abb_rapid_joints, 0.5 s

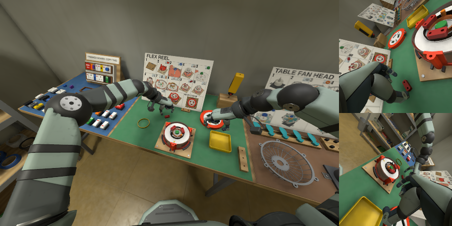R joints 146 66 52 120 52 -29 -89, 418 -219 118, 1 0 -100, 43 90 0, 38, tips 12 4 96, 12 74 96, 5 36 62, -9 33 55. L joints 113 9 52 65 21 -38 -82, 594 -18 43, 1 0 -100, -25 97 0, 31, tips 13 -9 105, 12 -69 105, 5 -36 62, -8 -34 55. Torso joints 638. Base. Camera 135 -6 520, 69 -4 -72, -6 -100 0
T_ROB_R: MoveAbsJ [145.6,66.3,52.0,120.2,51.6,-29.4,-89.0], vmax, fine, tool0;
T_ROB_R: g_MoveTo 38.4;
T_ROB_R: Set_thumb [12.4,4.3,96.0];
T_ROB_R: Set_index [12.5,74.1,96.4];
T_ROB_R: Set_middle [5.1,36.4,62.4];
T_ROB_R: Set_ring [-8.5,33.5,55.0];
T_ROB_L: MoveAbsJ [112.7,8.9,51.8,65.3,21.1,-37.9,-81.6], vmax, fine, tool0;
T_ROB_L: g_MoveTo 30.9;
T_ROB_L: Set_thumb [12.6,-9.4,104.5];
T_ROB_L: Set_index [12.2,-69.5,105.3];
T_ROB_L: Set_middle [5.3,-36.4,61.8];
T_ROB_L: Set_ring [-8.5,-34.0,55.0];
Set_torso [638.2];
Set_base [0.0,0.0,0.0];

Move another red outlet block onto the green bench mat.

T_ROB_R: MoveAbsJ [145.3,66.3,51.9,120.2,51.4,-29.1,-89.1], vmax, fine, tool0;
T_ROB_R: g_MoveTo 38.1;
T_ROB_R: Set_thumb [12.3,4.5,96.8];
T_ROB_R: Set_middle [5.2,36.5,62.5];
T_ROB_R: Set_ring [-8.5,33.5,55.1];
T_ROB_L: MoveAbsJ [121.7,12.6,59.3,83.6,26.5,-31.2,-75.7], vmax, fine, tool0;
T_ROB_L: g_MoveTo 18.5;
T_ROB_L: Set_thumb [13.1,-16.5,104.0];
T_ROB_L: Set_index [12.9,-61.7,104.8];
T_ROB_L: Set_middle [5.3,-36.8,61.4];
T_ROB_L: Set_ring [-8.5,-34.0,54.5];
Set_torso [639.8];
Set_base [0.0,0.1,0.0];
